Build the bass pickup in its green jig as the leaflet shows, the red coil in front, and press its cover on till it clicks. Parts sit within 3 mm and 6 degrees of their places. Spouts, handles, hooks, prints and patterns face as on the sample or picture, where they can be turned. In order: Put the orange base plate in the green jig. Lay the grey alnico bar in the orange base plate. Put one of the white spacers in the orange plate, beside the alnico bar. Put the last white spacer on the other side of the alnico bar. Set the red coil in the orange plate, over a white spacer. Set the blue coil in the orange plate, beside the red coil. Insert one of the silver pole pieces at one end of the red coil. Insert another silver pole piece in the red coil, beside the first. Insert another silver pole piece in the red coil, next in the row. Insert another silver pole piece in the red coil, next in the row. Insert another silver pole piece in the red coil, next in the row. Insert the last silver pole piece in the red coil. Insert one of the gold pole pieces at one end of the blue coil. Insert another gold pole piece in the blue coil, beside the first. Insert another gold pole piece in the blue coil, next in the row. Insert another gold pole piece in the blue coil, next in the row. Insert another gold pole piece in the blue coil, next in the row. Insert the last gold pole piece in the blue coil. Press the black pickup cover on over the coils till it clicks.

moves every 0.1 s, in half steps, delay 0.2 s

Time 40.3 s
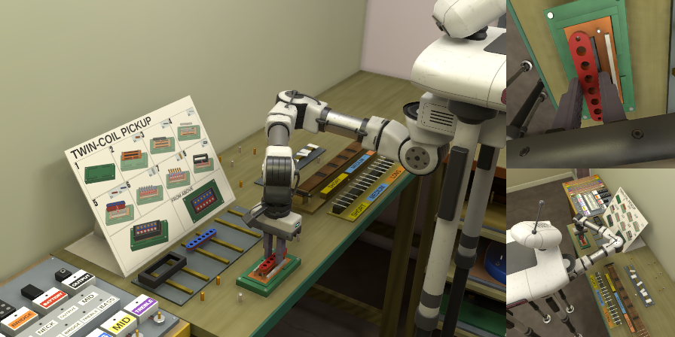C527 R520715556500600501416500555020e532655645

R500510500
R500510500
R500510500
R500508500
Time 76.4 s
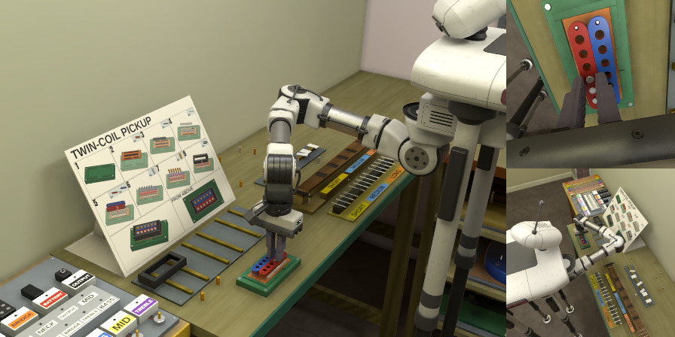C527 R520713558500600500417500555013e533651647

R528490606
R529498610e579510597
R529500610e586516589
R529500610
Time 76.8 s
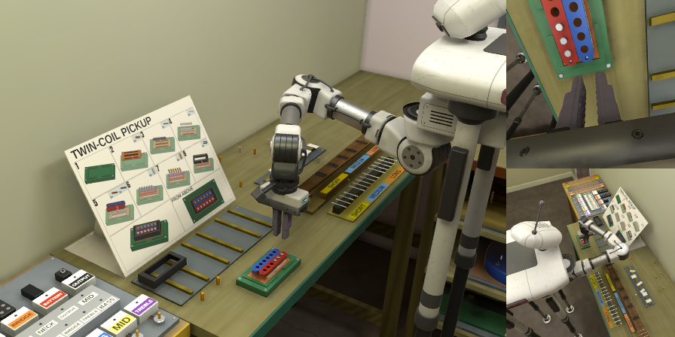C527 R525708576500600500417500555013e544649664

R529500610
R529500610
R529502610502500499500
R529502610
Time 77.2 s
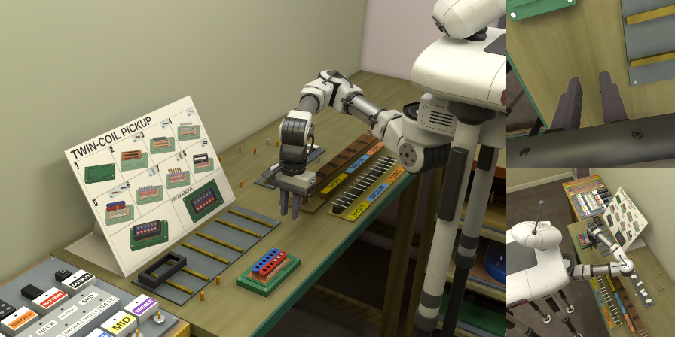C527 R531708598500600500417500555021e565652683

R529500610
R529500610
R529500610e622526524
R529500610
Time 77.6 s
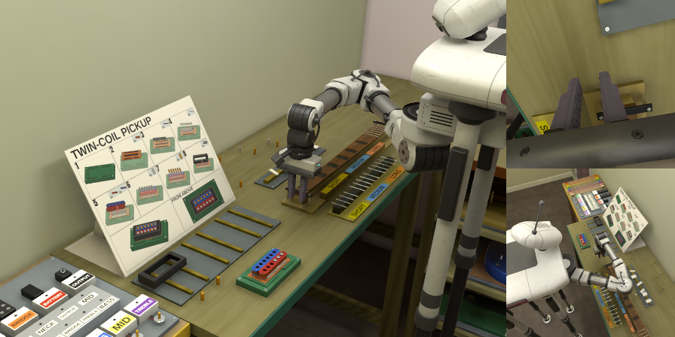C527 R537708621500600500417500555021e590655694

R529500610
R529500610
R529500608
R529500608
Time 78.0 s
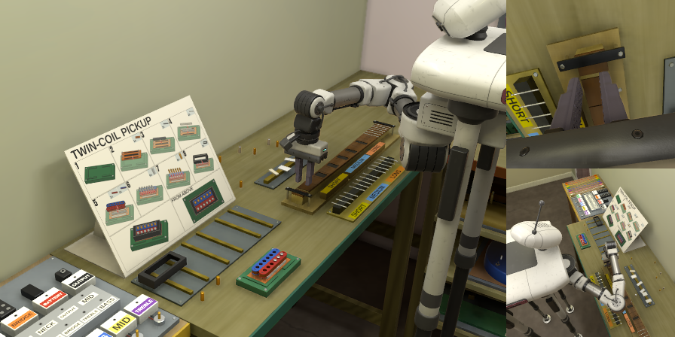C527 R544708644500600500417500555021e616660698

R529500610
R529500610e572478481
R529500610e565472481
R529500610
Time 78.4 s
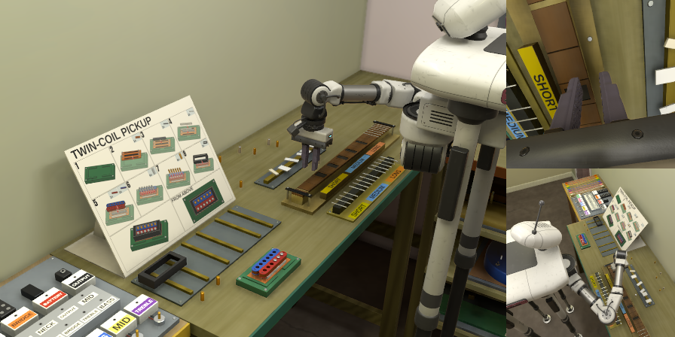C527 R550708667500600500417501555021e634663695

R527502611
R526508607
R525516597
R520526577
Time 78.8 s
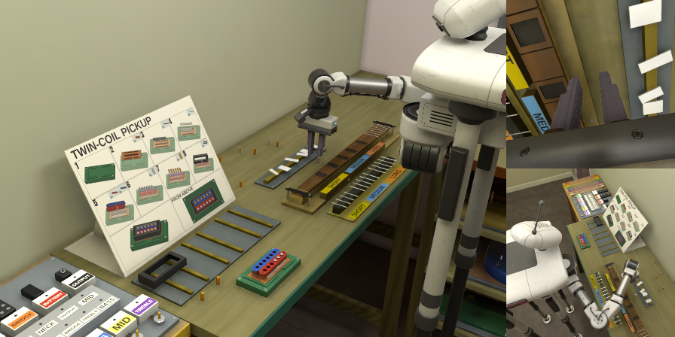C527 R556708690500600499417501555021e645660692

R514534554
R508536529
R503528510
R500516500
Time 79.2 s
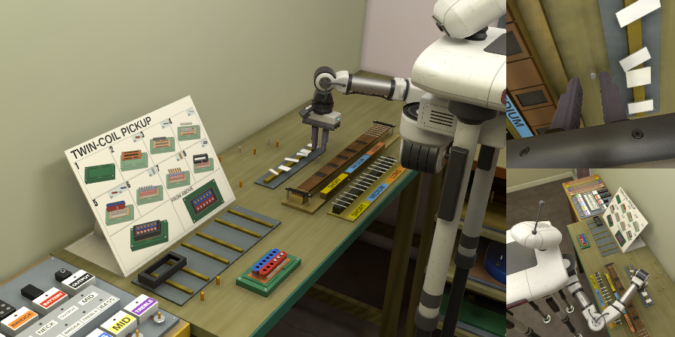C527 R560713706500600499417501555021e649663691

hold
hold
hold
R499508498
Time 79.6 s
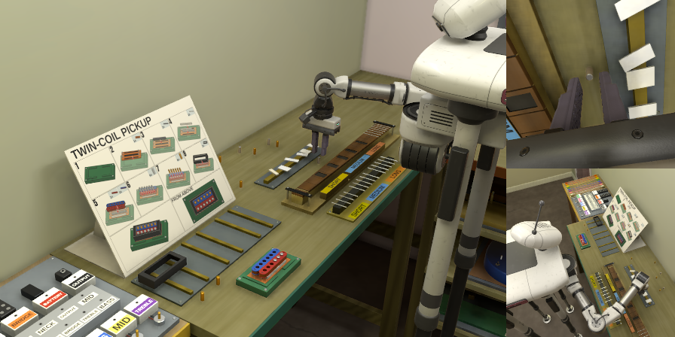C527 R561717708500600500417501555021e649665691

R499518498
R501520498
R502514499
hold
R500502500
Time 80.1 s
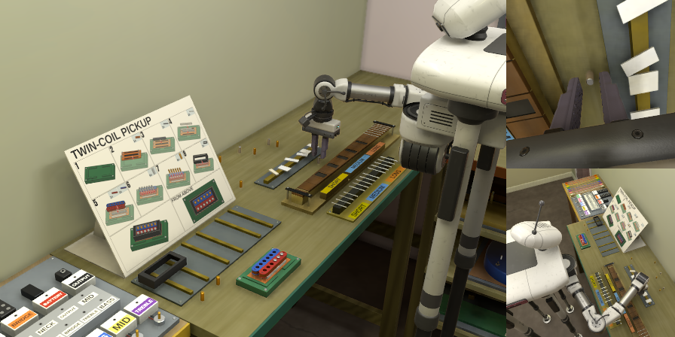C527 R561720707500600500417500555021e649666691

R500500500500500500486
hold
R500500500
hold
hold
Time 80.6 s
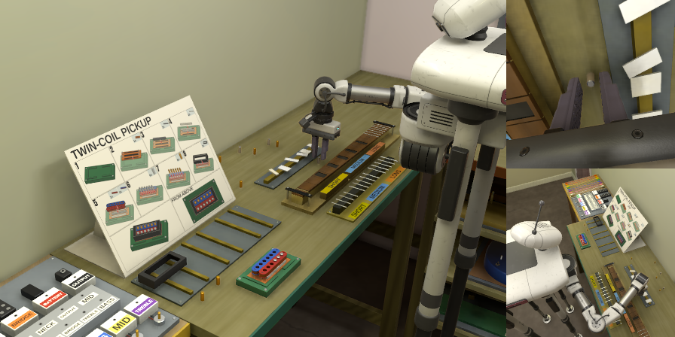C527 R561721707500600500417501555021e649666690

hold
R500498500
R500486500500500500497
R499468498
R497442488
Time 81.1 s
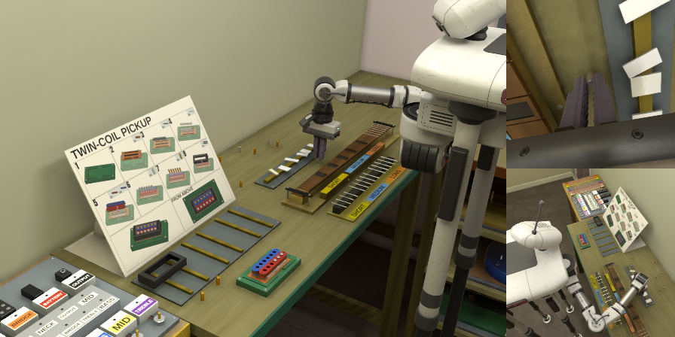C527 R561721707500600500417501555008e649666690

R493426473
R483432444
R476452415
R471474398e473486509
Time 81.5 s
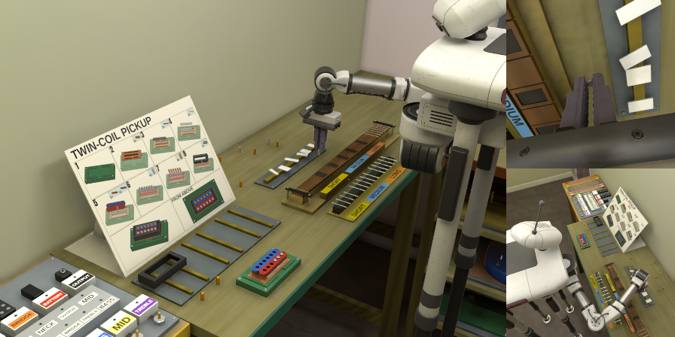C527 R560710705500600500417500555007e649661691

R472490394e466494511
R471500392
R470500392
R469500390
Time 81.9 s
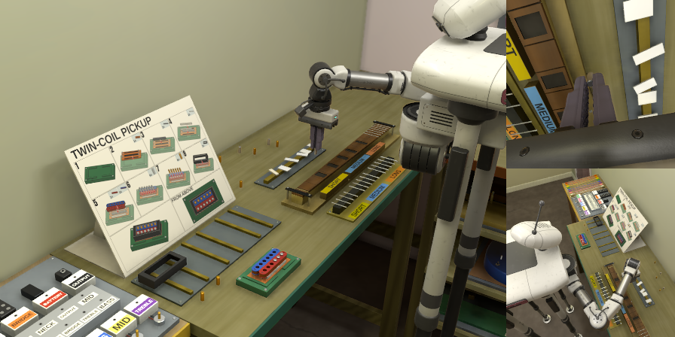C527 R554703683501600500417500555007e642656693

R469500390
R471502392
R471500392
R470500392
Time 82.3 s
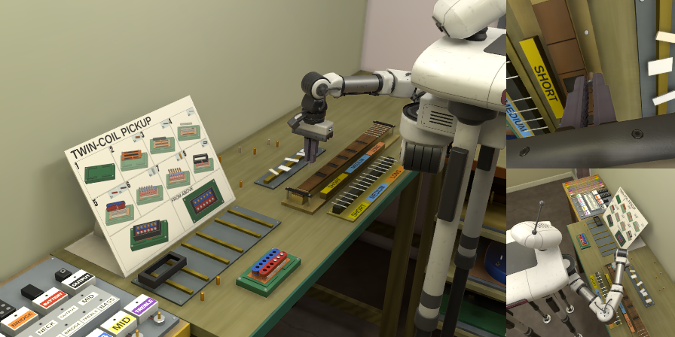C527 R548703663501600501417500555007e632653695

R469500390
R469502390
R470500392
R471500392
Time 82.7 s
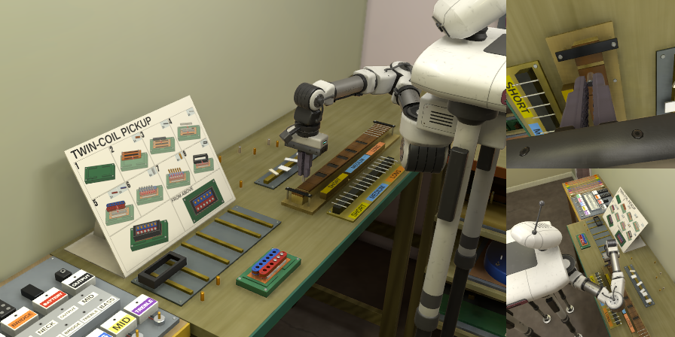C527 R542703640501600501417500555007e612648696

R471500392e379482466
R470500392e379484455
R470500392e383484448
R470500392
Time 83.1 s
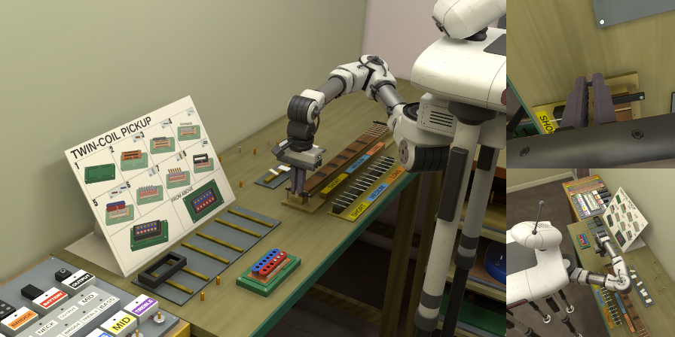C527 R536704618501600501417500555007e587643691

R471500392
R471500392
R470500392
R470500392
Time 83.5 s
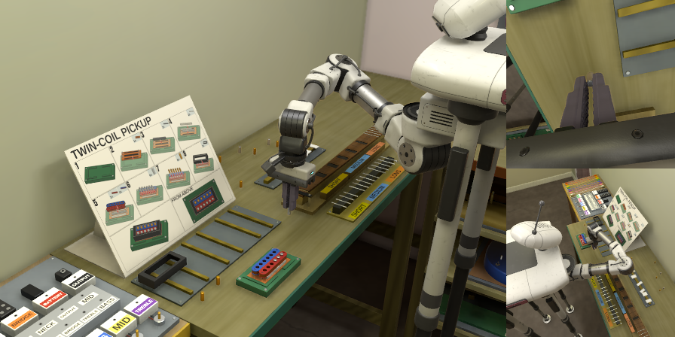C527 R530704595501600501417500555007e563639678

R470500392
R472502396
R475506403
R479516421
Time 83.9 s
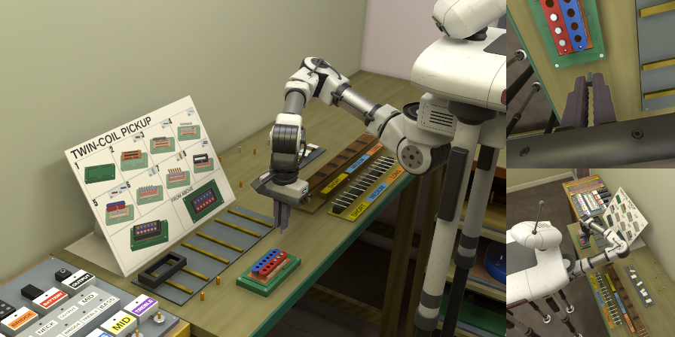C527 R523704573501600501417500555007e545637660

R482522439
R489526466
R497524488
R500516500
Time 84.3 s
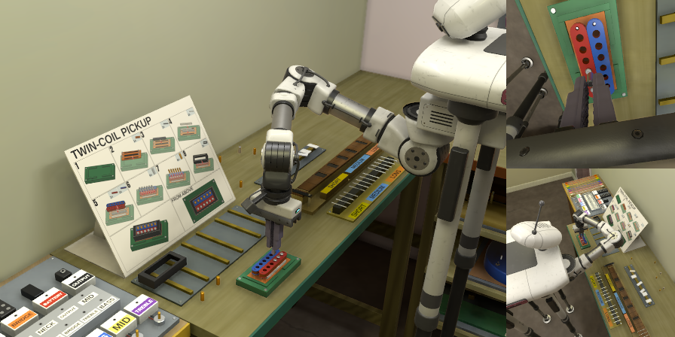C527 R518707555500600501417500555007e534639642

R500508500
hold
hold
hold
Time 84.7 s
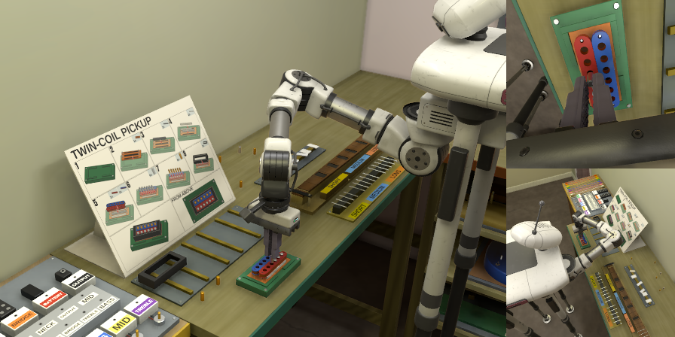C527 R518710554500600501417500555007e534640642

hold
R501502502
R501506502
R500510500
R500512500
R500512500
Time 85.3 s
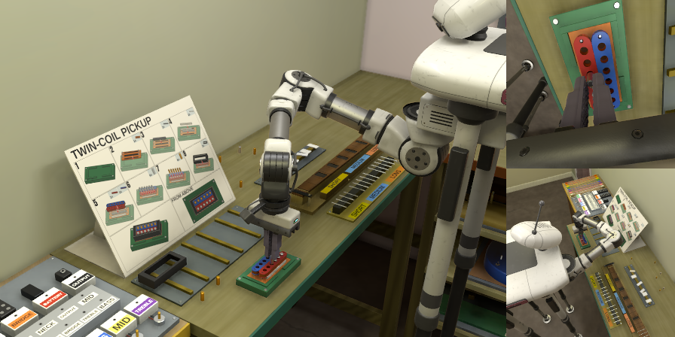C527 R518711554500600500417500555007e534640642

R500516500
R501520502
R501522502
R501524502
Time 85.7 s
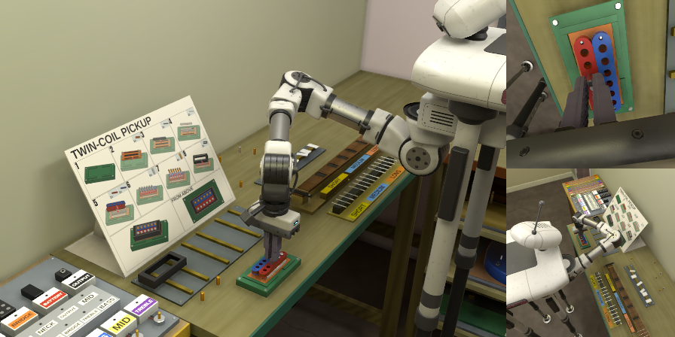C527 R518712554500600500417500555007e533641642

R501528502
R501532502
R501532502
R501532502
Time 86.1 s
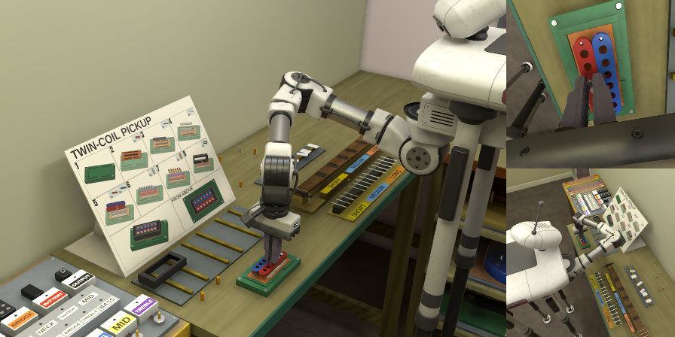C527 R518714554499600500417499555007e533641642

R501530502
R501526502
R501524502
hold
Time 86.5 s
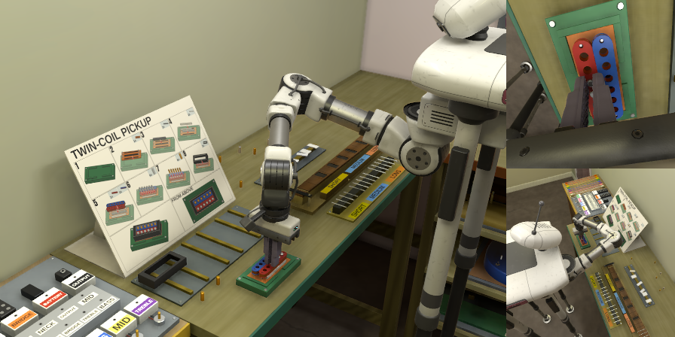C527 R518716554499600500417499555007e533642642

hold
R501526502
R501528502
R501530502
hold
R501532502
hold
hold
R501516502
R501504502501500498505
R501500502
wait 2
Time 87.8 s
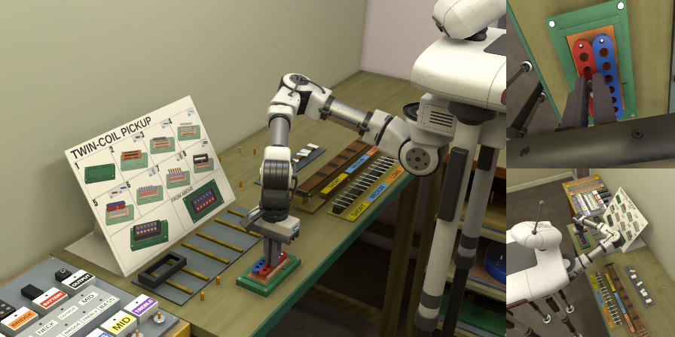C527 R518716554500600501417500555007e533642642

R500498500
R499484502
R499470511
R501466543500502500500e524488543
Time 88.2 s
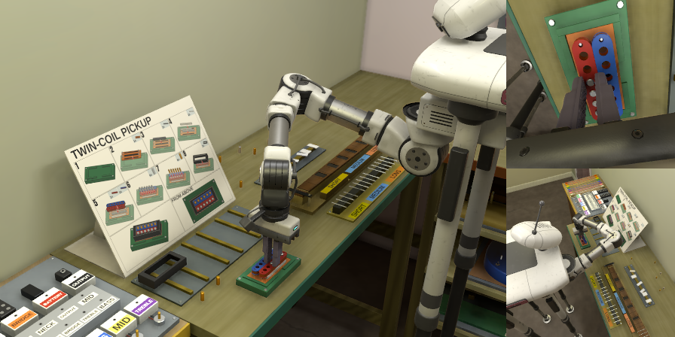C527 R518715554500600501417500555012e533642642

R502472578500502500508e540494574
R501482605
R501492614500502500500
R502498617500504500500
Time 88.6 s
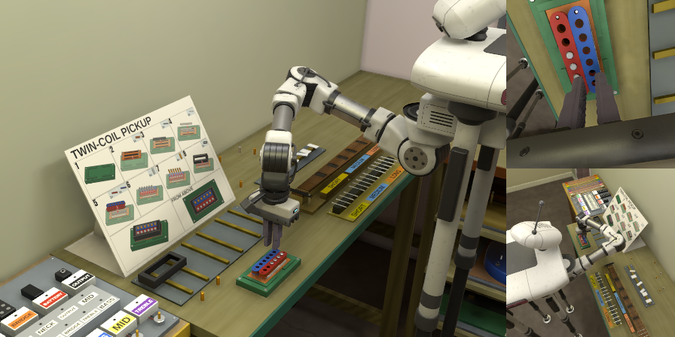C527 R518709565500600500417500556012e538640650

R502502617
R502502617501504498500
R500500618
R502500617500504500500
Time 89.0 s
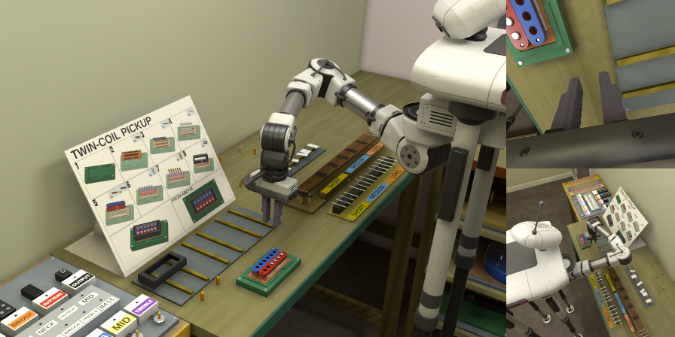C527 R519708590500600500418500558020e553640670

R502500617
R500500618
R500500618502504499500
R500502618
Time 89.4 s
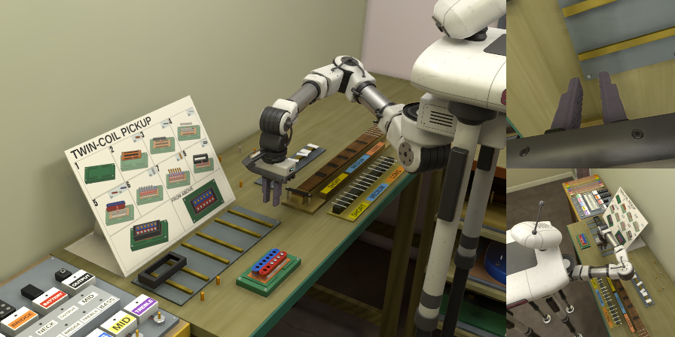C527 R519708614500600500420500559020e572642684

R502500617502504499500
R502500617
R502500617500504500500
R500500618
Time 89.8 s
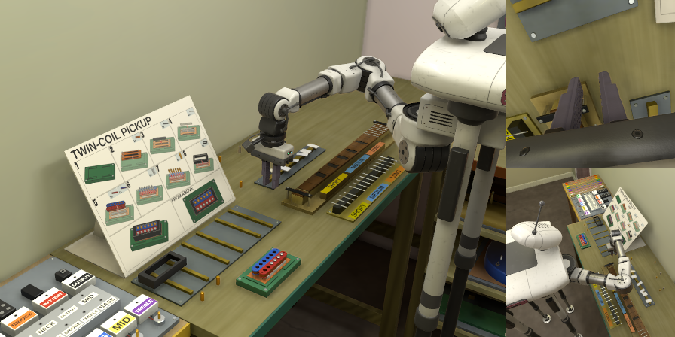C527 R520708639501600500421500561020e589644692

R500500618
R500500618502502499500
R502500617502504499500
R502500617502504499500
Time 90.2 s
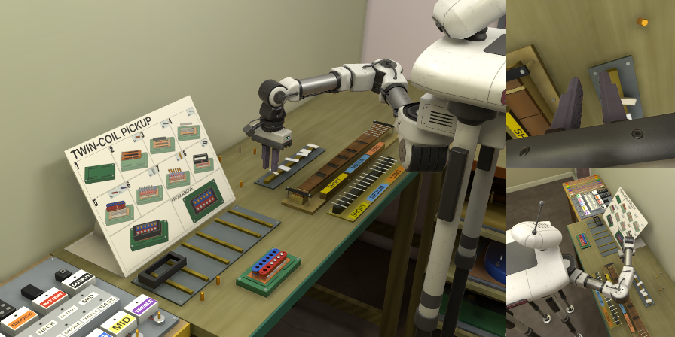C527 R520708663501600499422501563020e603647695

R502500617501504502500
R500500618501504502500
R500500616
R502500617502502499500
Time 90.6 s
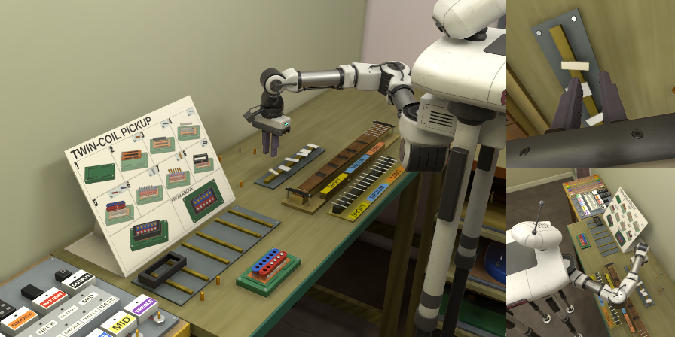C527 R520708688500600499424501565020e610649696

R502500617502504499500
R502500617
R500502616502504499500
R499508614
